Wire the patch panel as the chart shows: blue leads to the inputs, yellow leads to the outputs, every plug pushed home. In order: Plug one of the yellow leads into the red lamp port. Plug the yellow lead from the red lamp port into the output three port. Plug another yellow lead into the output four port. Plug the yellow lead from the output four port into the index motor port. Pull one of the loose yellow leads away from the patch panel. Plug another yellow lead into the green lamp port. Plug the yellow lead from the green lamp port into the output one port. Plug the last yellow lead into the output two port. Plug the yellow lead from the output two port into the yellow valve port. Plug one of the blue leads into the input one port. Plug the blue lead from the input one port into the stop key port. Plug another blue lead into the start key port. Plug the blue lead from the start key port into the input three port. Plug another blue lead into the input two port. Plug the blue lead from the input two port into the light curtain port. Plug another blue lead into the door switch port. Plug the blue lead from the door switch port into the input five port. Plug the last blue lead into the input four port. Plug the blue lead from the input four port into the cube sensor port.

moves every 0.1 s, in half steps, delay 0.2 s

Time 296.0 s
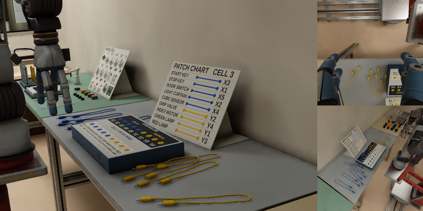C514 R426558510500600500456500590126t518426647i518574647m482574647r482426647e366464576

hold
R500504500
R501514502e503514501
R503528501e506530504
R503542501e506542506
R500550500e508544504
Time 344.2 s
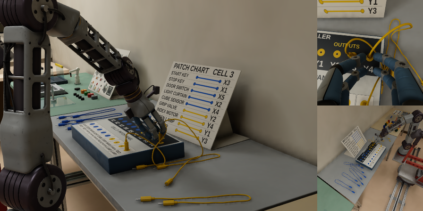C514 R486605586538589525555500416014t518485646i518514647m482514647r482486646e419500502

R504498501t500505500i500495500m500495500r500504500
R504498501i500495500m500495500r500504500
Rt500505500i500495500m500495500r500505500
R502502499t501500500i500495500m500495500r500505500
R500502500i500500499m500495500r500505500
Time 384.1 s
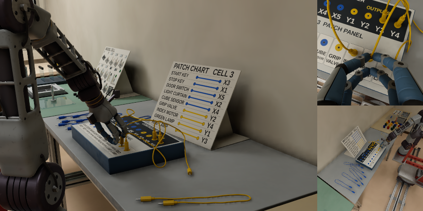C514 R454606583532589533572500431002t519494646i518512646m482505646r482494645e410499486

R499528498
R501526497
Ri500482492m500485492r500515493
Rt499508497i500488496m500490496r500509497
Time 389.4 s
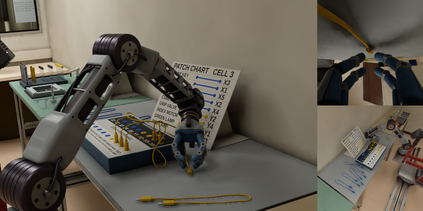C514 R511619554489555417599499487018t518483647i518517646m482517647r482483646e464533547

hold
R500502500
hold
R500500500
Rt500502500i500499500m500498500r500501500
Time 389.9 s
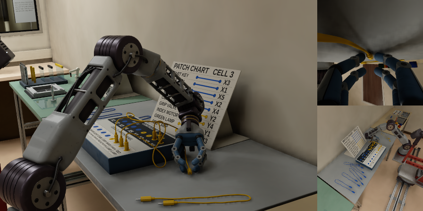C514 R511622554490555417599499487018t518483647i518517646m482517647r482483646e465534548

Rt500505500i500495500m500494500r500505500
Rt500505500
Rt500505500i500495500m500494500r500505500
Rt500501500i500499500m500494500r500505500
Rm500494500r500505500
Rt500500499i500500499m500495499r500505500
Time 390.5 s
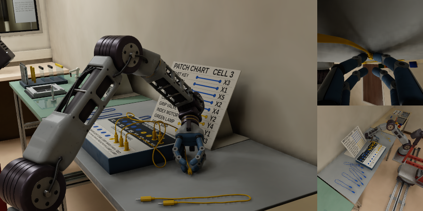C514 R511622554490555417599499487010t518488647i518514647m482510647r482488647e465534548

Rr500505500
Rt500505499i500494498m500495498r500504498
Rt500508497i500489496m500490495r500508495
Rt500509497i500487496m500488495r500510495
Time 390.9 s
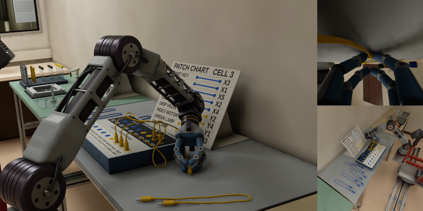C514 R511622554490555417599499487012t518487647i518514647m482506647r482492647e465534548

Rm500489495
hold
hold
R500486500502500499500
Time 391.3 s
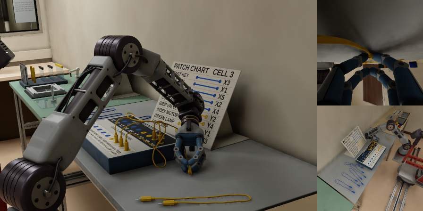C514 R511622554490555417599499487008t518489647i518513647m482504646r482493646e465534548

R499470498504502499500
R499452496511506494500
R499440496520508491500
R498420494527510487500
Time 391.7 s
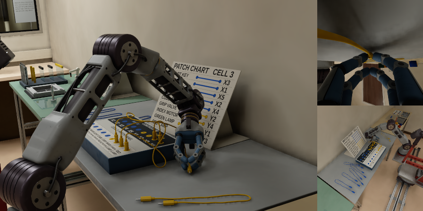C514 R511619554489556418599498486008t518489647i518513647m482504646r482493646e464533547

R498410492530512484500
R496406493532514483500
R495406497532514483500
R489410510532514483500
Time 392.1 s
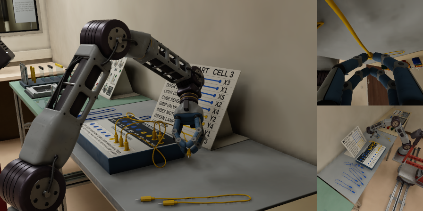C514 R510604553490571430597493479008t518489647i518513647m482504646r482493646e457521536

R479418526532514483500
R469438546533514485500
R462456563533514485500
R457476575532514483500
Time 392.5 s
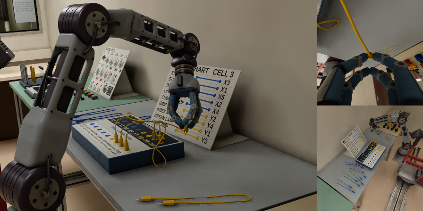C514 R508586556493586449593488467008t518489647i518513647m482504646r482493646e446511523

R456486578534514482500
R454496578534514482500
R453500581535514484500
R453502583535514484500
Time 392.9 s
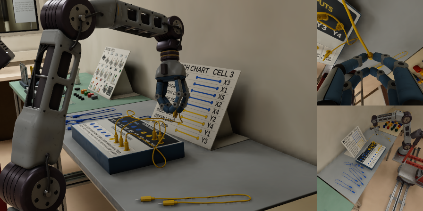C514 R500580571500596471588486455008t518489647i518513647m482504646r482493646e437507519

R453502581535514484500
R453504581534514482500
R453504583534512482500
R454504585534512482500
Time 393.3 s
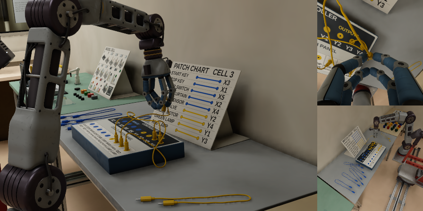C514 R490581588510599494581489443008t518489647i518513647m482504646r482493646e430504516

R453506583534514482500
R455520580535514484500
R459538574535512484500
R469564559534512482500
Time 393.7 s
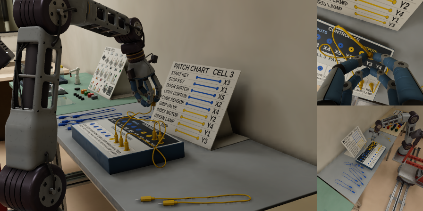C514 R481581606523596516574493433008t518489647i518513647m482504646r482493646e424503514

R476582542532512483500
R484582522523508488500
R492568509513504494500
R499548503506502498500
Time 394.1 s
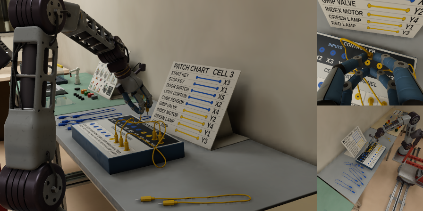C514 R474592619536587534567502425008t518489647i518513647m482504646r482493646e421503515

R500532500
R499516498
hold
R500500500500498500500
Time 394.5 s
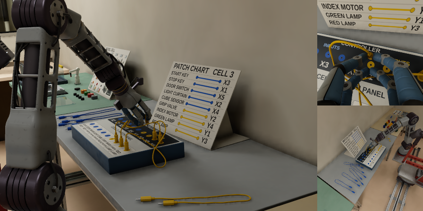C514 R473603620539583539565505424008t518489647i518513647m482504646r482493646e422504519

hold
hold
hold
R492504494
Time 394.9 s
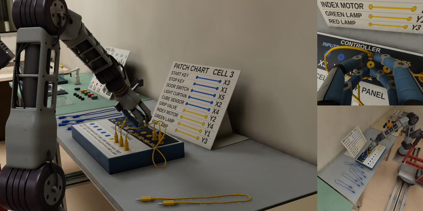C514 R473604620539583539566505425008t518489647i518513647m482504646r482493646e422504519

R486506490502500499500
R481508487
R484506489503500501500
R489508493
